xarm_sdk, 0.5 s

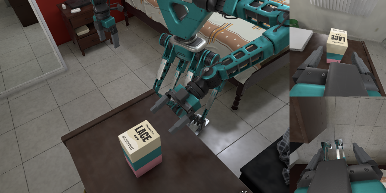R 430 -150 211, 0 0 -100, 0 -100 0, 94. L 600 330 183, 90 -22 -38, -24 -97 0, 94. Camera 903 611 749, -44 -52 -73, -69 72 -10
right.set_servo_cartesian([429.9, -149.5, 211.3, 180.0, 0.0, 0.0])
right.set_gripper_position(850)
left.set_servo_cartesian([599.8, 329.8, 183.4, 179.4, -67.7, -13.1])
left.set_gripper_position(850)

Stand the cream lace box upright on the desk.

right.set_servo_cartesian([429.7, -149.8, 211.2, 180.0, 0.0, 0.0])
left.set_servo_cartesian([607.2, 326.3, 183.4, 180.2, -69.8, -14.4])
